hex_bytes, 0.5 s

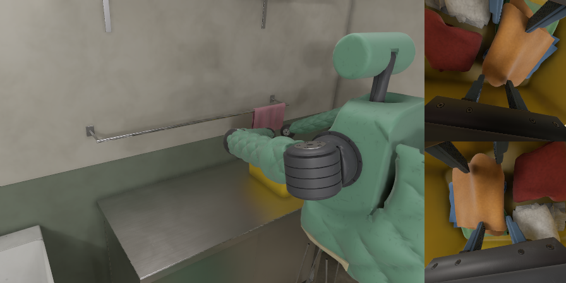R 465 866 1649, 5 97 -26, -46 25 85, 46. L 362 867 1596, 18 97 -19, 47 -25 -84, 46. Base. Camera 948, 1 40 92, 100 -3 0

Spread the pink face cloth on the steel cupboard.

80A8637347257F37E687B8297BB7318E5804824864800800800
